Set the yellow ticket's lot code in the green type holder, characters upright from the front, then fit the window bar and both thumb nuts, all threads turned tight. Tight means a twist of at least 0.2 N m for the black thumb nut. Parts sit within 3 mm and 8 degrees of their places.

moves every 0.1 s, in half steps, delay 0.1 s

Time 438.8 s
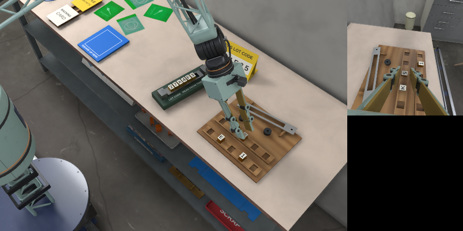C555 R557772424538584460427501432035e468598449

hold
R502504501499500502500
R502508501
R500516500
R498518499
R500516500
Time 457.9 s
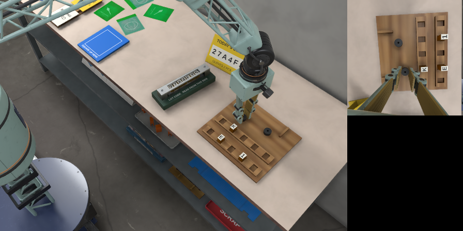C555 R560780445500600500415500447027e477612438

R500462500500498500500
R498442506500496500500
R486428520499488502500
R474430542499476502500
R457444570499460502500
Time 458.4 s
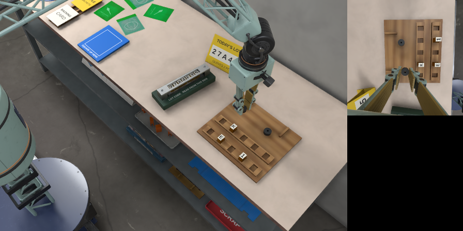C555 R558767448501600500419501441027e472603439

R443464592499448502500
R434484606499442502500
R430496609499440504500
R432500609501438504500
R432502609502438505500
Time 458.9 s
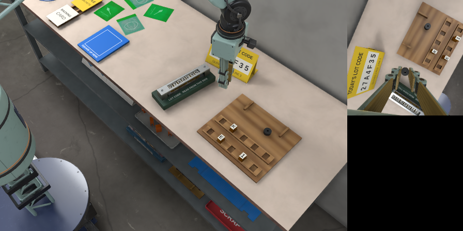C555 R541760474502600499459500409027e462590455

R437504603503440503500
R443506592503448503500
R457510565501462503500
R475510538502478501500
R490510516504490501500
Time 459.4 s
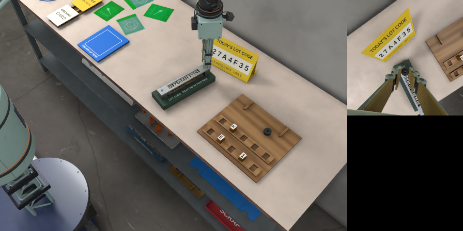C555 R527761497501600499503499400027e455587472

R499508504
R502506501
hold
hold
hold
hold
